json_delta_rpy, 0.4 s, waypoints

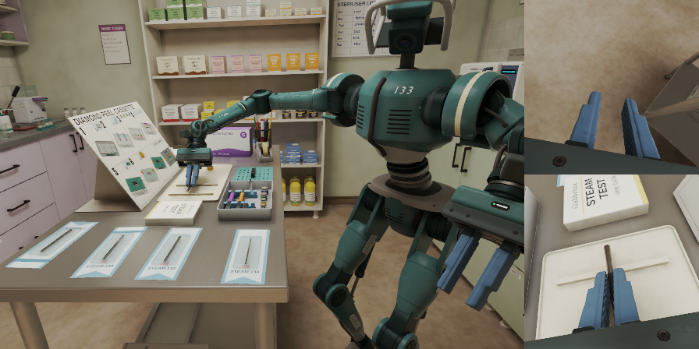R 582 -330 35, 43 64 -64, 83 -56 0, 7. L 516 436 110, 64 -3 -77, -6 -100 -1, 24. Base. Camera 875 575 367, -50 -81 -32, -85 53 -3

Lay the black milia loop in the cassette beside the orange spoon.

{"right": {"position": {"x": -30.1, "y": 61.8, "z": 30.2}, "rotation": {"roll": -0.1, "pitch": 0.1, "yaw": 0.0}, "grip": 0.00}, "left": {"position": {"x": -0.2, "y": 0.2, "z": 0.1}}, "base": {"forward": 0.0, "left": -0.1, "turn_left": 0.0}}
